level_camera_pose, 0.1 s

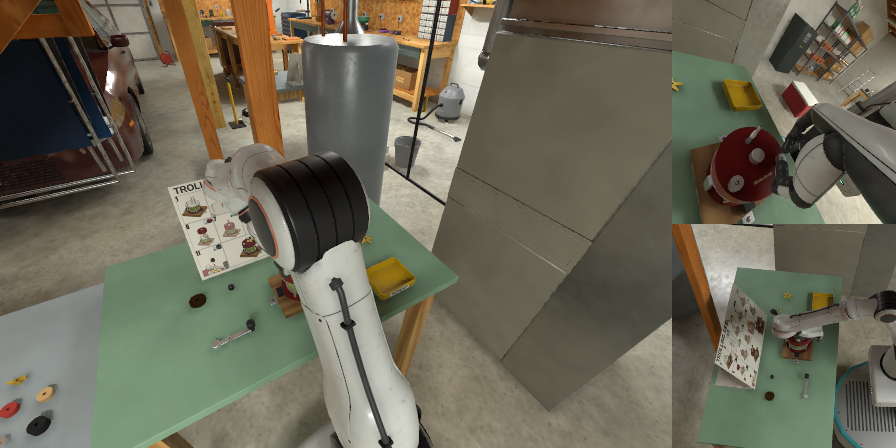R -101 581 511, 4 100 -3, 92 -4 -39, 6, tips 24 46 155, 26 84 157, 10 64 89, -14 61 79, -31 59 72. Base. Camera 722, 0 63 77, 100 0 0
R475645378504600497592496461006t500500500i500500500m500500500r500500500l500500500 B500500500

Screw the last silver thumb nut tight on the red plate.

R475645378504600500599496509008t500499499i499504500m500499508r500497506l501497506
